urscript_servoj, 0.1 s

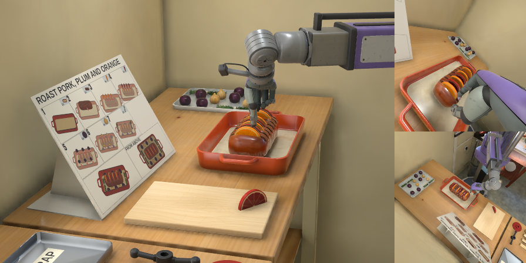R joints -45 92 70 -35 -101 102, 506 300 130, -1 1 -100, 48 -88 -1, 6, tips 15 30 122, 15 66 123, 6 36 86, -9 31 79, -18 32 70. Torso joints 672. Base. Camera -222 1684 648, 51 -79 -33, -84 -54 -2
servoj([-0.7802, 1.6083, 0.070, -0.6157, -1.7666, 1.7734])
rq_move(240)
set_thumb([0.015, 0.030, 0.122])
set_index([0.015, 0.066, 0.123])
set_middle([0.006, 0.036, 0.086])
set_ring([-0.009, 0.031, 0.079])
set_little([-0.018, 0.032, 0.070])
set_torso([0.672])
set_base([0.000, 0.000, 0.0000])

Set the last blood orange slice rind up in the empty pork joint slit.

servoj([-0.9045, 1.5935, 0.071, -0.6162, -1.7064, 1.7222])
rq_move(238)
set_ring([-0.009, 0.031, 0.078])
set_little([-0.018, 0.033, 0.071])
set_base([0.000, 0.000, 0.0001])
